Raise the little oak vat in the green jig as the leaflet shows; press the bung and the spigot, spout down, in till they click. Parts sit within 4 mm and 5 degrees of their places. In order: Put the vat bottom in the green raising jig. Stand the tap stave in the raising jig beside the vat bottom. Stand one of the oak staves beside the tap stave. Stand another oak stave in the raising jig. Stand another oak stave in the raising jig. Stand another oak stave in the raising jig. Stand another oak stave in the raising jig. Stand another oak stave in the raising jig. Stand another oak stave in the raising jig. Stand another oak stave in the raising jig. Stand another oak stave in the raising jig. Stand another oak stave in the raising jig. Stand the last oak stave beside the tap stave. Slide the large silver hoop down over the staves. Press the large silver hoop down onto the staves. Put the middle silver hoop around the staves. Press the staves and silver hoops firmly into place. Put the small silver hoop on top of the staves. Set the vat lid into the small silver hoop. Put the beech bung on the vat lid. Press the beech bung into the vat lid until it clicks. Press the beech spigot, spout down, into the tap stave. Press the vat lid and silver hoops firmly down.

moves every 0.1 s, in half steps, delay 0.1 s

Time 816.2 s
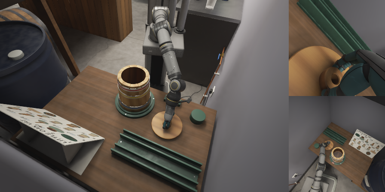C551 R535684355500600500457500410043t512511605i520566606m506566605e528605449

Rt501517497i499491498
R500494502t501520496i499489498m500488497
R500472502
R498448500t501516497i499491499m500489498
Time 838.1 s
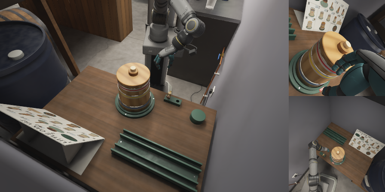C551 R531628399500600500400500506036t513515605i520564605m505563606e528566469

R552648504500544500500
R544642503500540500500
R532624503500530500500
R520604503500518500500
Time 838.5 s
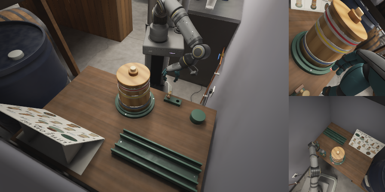C551 R540649400500600500404500529037t513515605i520564605m505563606e532576460

R510586502
R502568500498504498500
R500546500
hold
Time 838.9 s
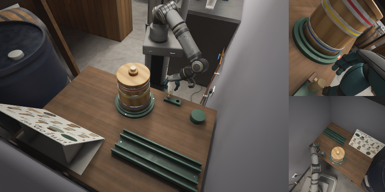C551 R543666400500600500407499537037t513515605i520564605m505563606e534585455

hold
hold
hold
R498512500
R498528500
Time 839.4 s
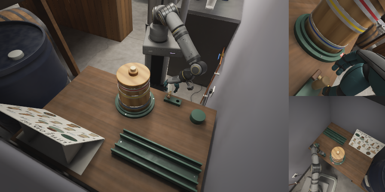C551 R543668400500600500407500537037t513515605i520564605m505563606e534587454

R498540500
R500546500500502500500
R500544500
R500542500t500504500i500498500m500497500
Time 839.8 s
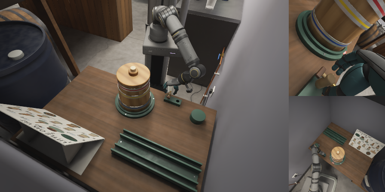C551 R543674400500600500407500537037t513515605i520564605m505563606e534590453

R498528500t500510500i500492500m500491500
Rt500512500i500488500m500489500
Rt500505499i500498500m500498499
Rt500501500i500499500m500498500
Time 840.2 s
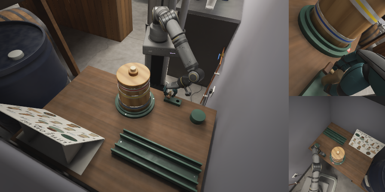C551 R543679400500600500407500538022t513522605i520557605m505556606e535593452

Ri500498500m500499500
Rt500507498i499495499m500495499
Rt501513496i499493498m500493497
Rt500501500i500499500m500499500
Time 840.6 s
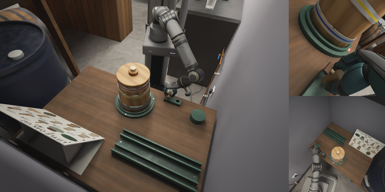C551 R543680400500600500407500538018t513524604i520554605m505554605e535593452

Rt500505499i500497499m500497499
Rt501511497i499494498m500495498
Rt502516495i499492498m500493497
R500496500
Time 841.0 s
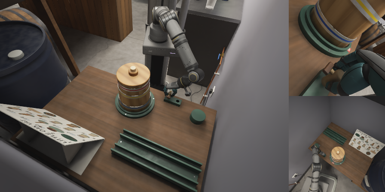C551 R543680400500600500407500538015t513526604i520553605m505553605e535593452

R500478500m499493497
R498456502
R495438505
R492432511496500501500
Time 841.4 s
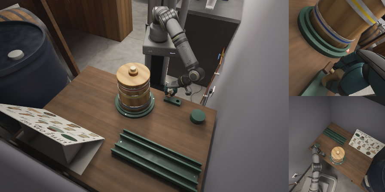C551 R543677400500600500407500538014t513527604i520553605m505553605e535592452

R488440526478500511500
R483452542456502519500
R476466559439502529500
R471474570430502531500
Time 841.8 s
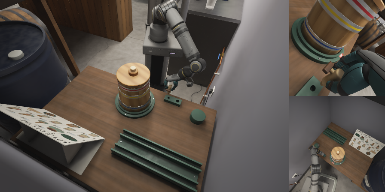C551 R541667403495599489407500538014t513527604i520553605m505552605e533580458

R466480574428502533500
R462484573428504531500
R459490568428504531500
R453496563430504529500
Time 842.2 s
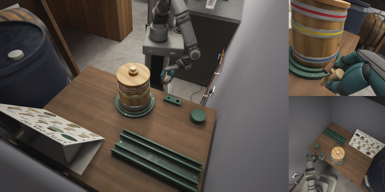C551 R535663413478584451408499539014t513527604i520553605m505552605e537567468

R446504558434502530500
R439508551439502527500
R434514546441502525500
R433518540444502523500t501514495i498492497m500494498
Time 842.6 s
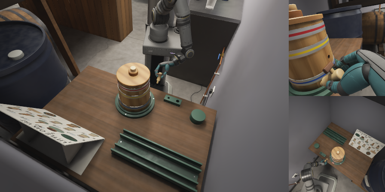C551 R527662422465555424409498541014t513527604i520553605m505552605e543568469

R431522538446502524500
R430522535448502524500
R432522534450502522500
R439520529454502519500
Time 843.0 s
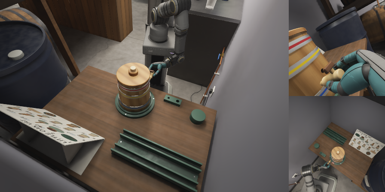C551 R515664428459523412409499542014t513527604i520553605m505553605e548579461

R458514520470502513500
hold
hold
R496500501498500500500
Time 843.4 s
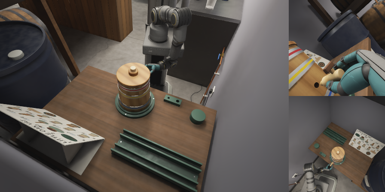C551 R507666432457501410410499543014t513527604i520553605m505553605e551591456

R498500500
hold
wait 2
R495500491501502504500
R494500485502502511500
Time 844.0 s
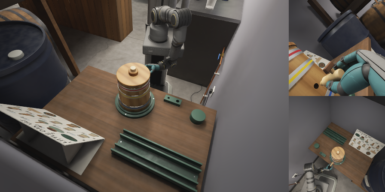C551 R507666432457500410410500543014t513527604i520553605m505553605e551591456

R491500478504504515500
R492502476506504515500
R493502481
R494500485
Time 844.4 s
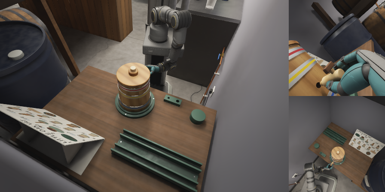C551 R506666429455499411411493545014t513527604i520553605m505553605e551594455

R494500487
R492500487
R492500489
R494498489
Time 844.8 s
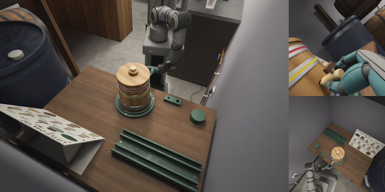C551 R505666427455499411411490545014t513527604i520553605m505553605e551594454

R495498493t500513496
hold
hold
hold
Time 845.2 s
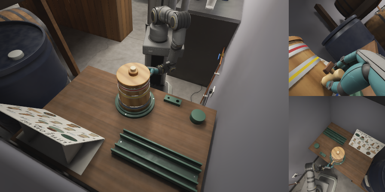C551 R504666425455499411411490545014t512527604i520553605m505553605e550594454

R497500495
R495500491
R494500489498498498500
R494500489
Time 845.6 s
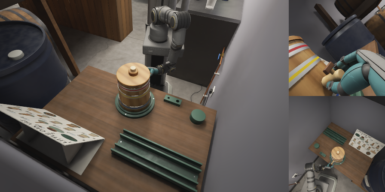C551 R504666425455499411411490545014t512527604i520553605m505553605e550594454

R494500489
R494498489498500498500
R495498491
hold
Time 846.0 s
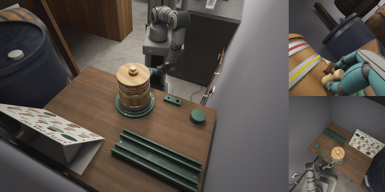C551 R503666423455499411411492545014t512527604i520553605m505553605e549594454

R500500500
R503500505
Rt503514496
hold
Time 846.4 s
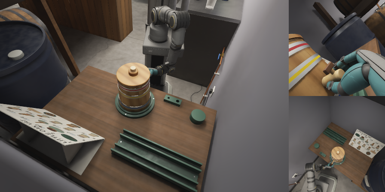C551 R503666423455498411411493545014t511527604i520553605m505553605e549594454

hold
Rt501507498i499495499m500496499
Rt499500500i500499500m500499500
Rt500499500i500501500m500501500
Rt500498500i500501500m500501500
Rt500498499i500502499m500502499
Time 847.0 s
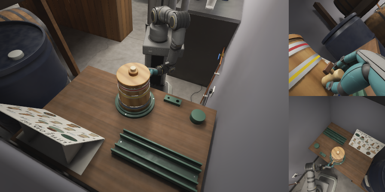C551 R504666424455498411411493545018t512525604i520555605m505555606e549594454

Rt500497499i500502499m500502499
Rt500491500i500509500m500509499
Rt501490501i500509501m500509500
Ri500506501
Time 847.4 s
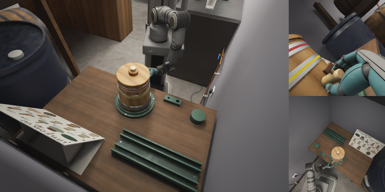C551 R504666424455498411411492545032t512518604i520563605m505562605e550594454

Ri500502500m501502500
hold
hold
R502500511
R512500528
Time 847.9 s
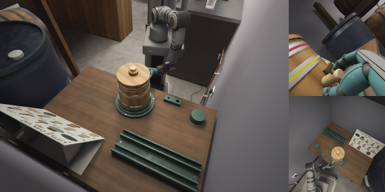C551 R504666424455498411411492545038t512514605i520565605m506564605e550594454

R521498546
R528496555
R533486546509504509500t500495500i500505500m500505500
R541468525525508524500t500491500i500509500m500509500
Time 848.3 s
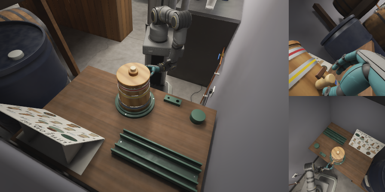C551 R508666432455499411411491545040t512513605i520565605m506565605e552594455

R548446502544514539500e538464530
R555428483559518552500e552452545
R556420468566520559500e560450554
R548422451569522562500e556460554
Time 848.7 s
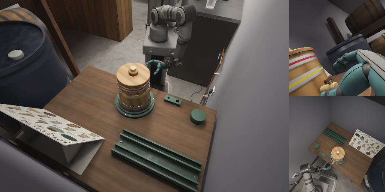C551 R516657431448510415420461545055t512506605i520573605m506573605e557589459

R535428435569522562500e551474547
R519436418567522559500e532488529
R507444408566520559500
R500448401564518557500
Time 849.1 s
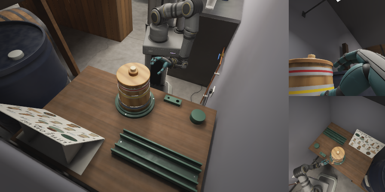C551 R521646421432520429445422530056t512505605i520573605m506573605e565583467

R497454406559516552500
R497460418551514547500
R495472441537510534500
R495484465523506520500
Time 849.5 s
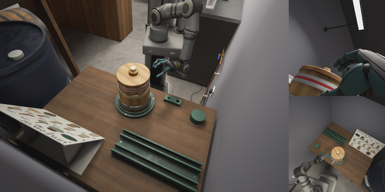C551 R520638406419519444475403503056t512505605i520573605m506573605e565584466

hold
hold
R498500500500498500500
R498500500
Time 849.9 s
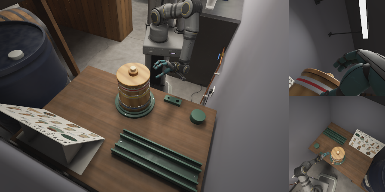C551 R520637404418519446479402499056t512505605i520573605m506573605e565584466

hold
R496500497500500500500
R490504484500504500500
R485508469498508500500
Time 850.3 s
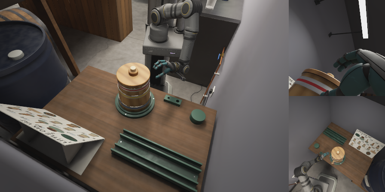C551 R520637403418518446479402499056t512505605i520573605m506573605e565584466

R478510458498510500500
R477510454498510500500
R476510462498510500500
R476508470498508500500
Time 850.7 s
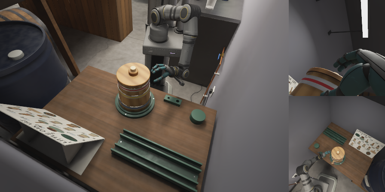C551 R517639397415518450479402501056t512505605i520573605m506573605e563589463

R476504484
R479500493
R484500499
R490500500
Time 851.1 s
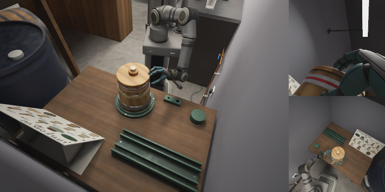C551 R513639394414517453479402503056t512505605i520573605m506574605e561592460

hold
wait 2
R496498499t500501500
R494498499t501505500i500498500m500498500
R494498501t501510500i500495500m500495500
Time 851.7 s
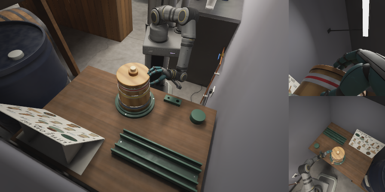C551 R513639394414517453479402502056t512506605i520573605m506574605e561591460

R494496501t501514499i500493500m500493499
R494496501
R492498501t500508499i499493500m499493500
R492498501t500507499i499493500m499492500
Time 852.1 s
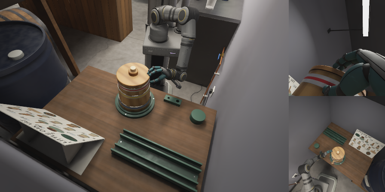C551 R512639394414518453479402503041t514517604i520569605m506571605e561591460

R492498501t499508498i499493499m499492499
R492498501t499509498i500491499m500491498
R492498501t497493501i500498500m500496500
Rt497492501
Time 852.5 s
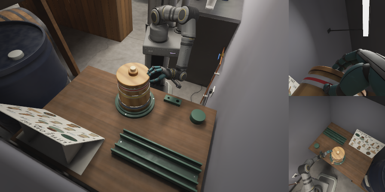C551 R512638394414518452479402503036t515518604i520566605m506568605e561590460

Rt496491501i500499500m500496500
Rt496492501
Rt496493500
hold
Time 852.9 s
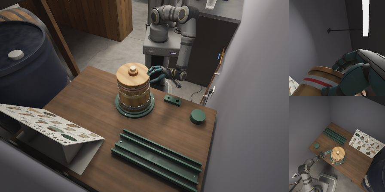C551 R512638394414518452479402503042t514513605i520566605m506567605e561590461

Rt496496500
Rt496491499i500506500m499503500
R496502499t495487499i500510500m499507500
R498502500m499508500
R500500500t496492499i500504500m500506500
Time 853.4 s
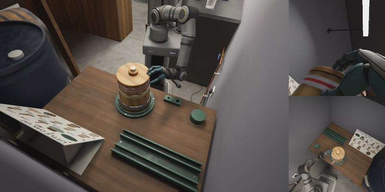C551 R512638394414518453479402503054t513504604i520571606m505570605e561590460

R500500500501502496500t498495499i500502500m500504500
R496500501499502484500t501501500
R492498501498502473500t503505501
R489498502497504465500t503506501
